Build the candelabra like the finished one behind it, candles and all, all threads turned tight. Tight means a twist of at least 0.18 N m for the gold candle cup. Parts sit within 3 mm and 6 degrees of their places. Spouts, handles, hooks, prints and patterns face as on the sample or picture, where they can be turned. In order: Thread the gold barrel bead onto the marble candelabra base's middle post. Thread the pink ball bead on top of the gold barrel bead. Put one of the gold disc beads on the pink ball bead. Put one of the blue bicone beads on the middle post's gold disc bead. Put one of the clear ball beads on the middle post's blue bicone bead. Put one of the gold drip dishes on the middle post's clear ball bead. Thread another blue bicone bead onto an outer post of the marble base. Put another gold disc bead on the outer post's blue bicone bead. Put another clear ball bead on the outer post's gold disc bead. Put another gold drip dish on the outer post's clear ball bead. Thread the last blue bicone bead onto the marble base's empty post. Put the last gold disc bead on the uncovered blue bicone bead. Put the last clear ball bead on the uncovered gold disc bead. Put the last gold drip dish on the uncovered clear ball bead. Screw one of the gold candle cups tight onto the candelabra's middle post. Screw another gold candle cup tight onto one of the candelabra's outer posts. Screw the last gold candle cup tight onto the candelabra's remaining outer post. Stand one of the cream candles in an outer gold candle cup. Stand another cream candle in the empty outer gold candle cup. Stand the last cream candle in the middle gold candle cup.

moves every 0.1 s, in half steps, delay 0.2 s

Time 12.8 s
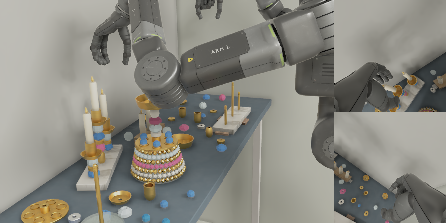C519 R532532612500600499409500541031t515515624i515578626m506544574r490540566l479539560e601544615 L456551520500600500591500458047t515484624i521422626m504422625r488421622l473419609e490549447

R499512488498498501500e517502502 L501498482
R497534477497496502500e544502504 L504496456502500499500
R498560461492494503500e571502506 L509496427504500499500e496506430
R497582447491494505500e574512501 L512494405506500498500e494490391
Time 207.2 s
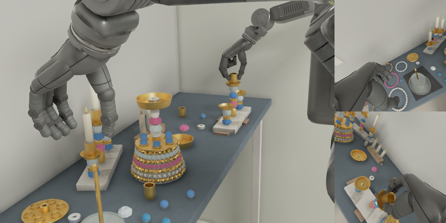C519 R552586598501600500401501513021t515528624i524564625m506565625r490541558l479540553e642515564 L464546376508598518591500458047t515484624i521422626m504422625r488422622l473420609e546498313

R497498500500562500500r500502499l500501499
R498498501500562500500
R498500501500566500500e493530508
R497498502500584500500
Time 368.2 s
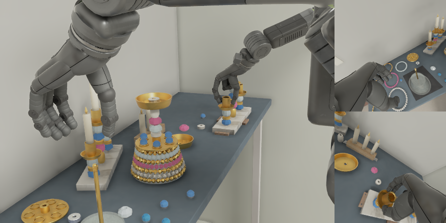C519 R542602576501600500416501555036t515522624i523572625m506573625r490541562l478540556e635525568 L464546376508598518591500458047t515484624i521422626m504422625r488422622l473420609e546499313

R498498504500442500500r500500502
R497500502500442500500r500500502l501500501
R498500501500442500500r500500502
R498500501500438500500r500500502l501500501
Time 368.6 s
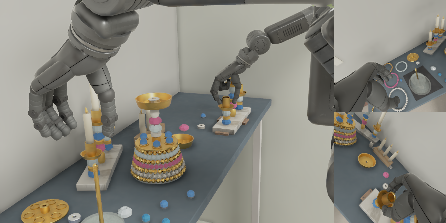C519 R542602576501600500401501513036t515522624i523572625m506572625r490540564l478540558e637523567 L464546376508598518591500458047t515484624i521422626m504422625r488422622l473420609e546499313

R497498500500436500500l500499501
R496500498498434501500
R497500500500416500500
R497500500500396500500e437550516
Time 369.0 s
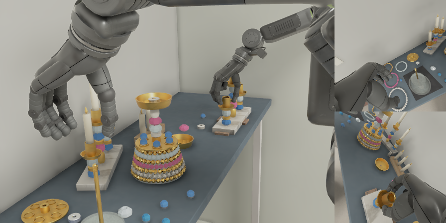C519 R542602576501600500405501470036t515522624i523572625m506572625r490540566l479539559e635526568 L464546376508598518591500458047t515484624i521422626m504422625r488422622l473420609e546499313

R497500500500384500500
R496498501500380500500
R498500501500380497500
R498500501500378497500e394532501
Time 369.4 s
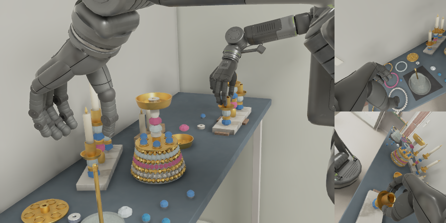C519 R542602576499600500450500413036t515522624i523572625m506572625r490540566l478539559e622535571 L464546376508598518591500458047t515484624i521422626m504422625r488422622l473420609e546499313

R500500500502378499500
R500498500502382499500
R501498502502422499500
R500498503503466498500
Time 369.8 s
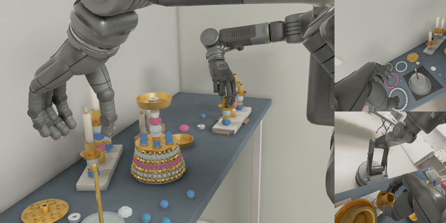C519 R542602576499600499533500406036t515522624i523572625m506572625r490540566l478539559e602543572 L464546376508598518591500458047t515484624i521422626m504422625r488422622l473420609e546499313

hold
hold
R501500502500502500500t500502500i500499500m500498500
R500500503500504500500t500505500i500496500m500496500
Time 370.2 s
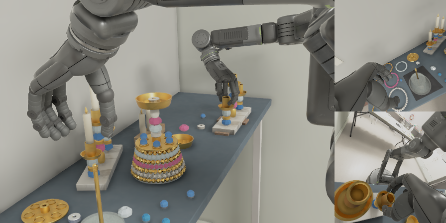C519 R542601576500600500556500417036t515522624i523572625m506572625r490540566l478539559e595544571 L464546376508598518591500458047t515484624i521422626m504422625r488422622l473420609e546499313

R500500503500506500500m500496500
R498500501500506500500t499504500i500496500m500496500
R500500500500506500500t499504500i500496500m500496500
R500500500500510500500t500499500i500496500m500496500
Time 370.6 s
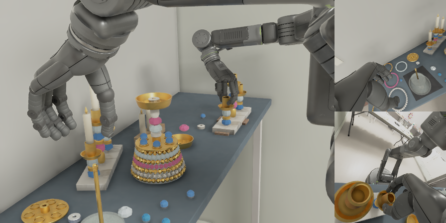C519 R542602577500600500553500415028t516526624i523569625m506568625r490540566l478539559e596544571 L464546376508598518591500458047t515484624i521422626m504422625r488422622l473420609e546499313

R500500500500528500500t500503500i500499500m500499500
R501500502500552500500t501511497i500497499m500496498r500500498l501500498
R501500502500584500500t502520494i499494498m500493497r500500497e558488506
R500500500500608500500t502521493i499492497m500491496r500500497l501501497
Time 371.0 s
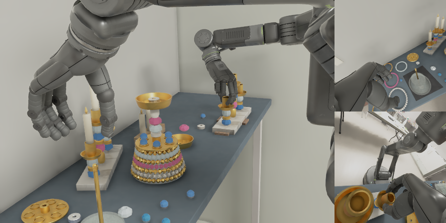C519 R542602576500600500540500408025t515526625i523566625m506566625r490540566l478539559e597544571 L464546376508598518591500458047t515484624i521422626m504422625r488422622l473420609e546499313

R500500500500618500500t502521494i499491498m499490497r500500497
R502498499500620500500t502520494r500500497l501500498
R500498500501622502500r500500497l500500498
R499500498501618502500i498490497m500490496r500500497l500500498
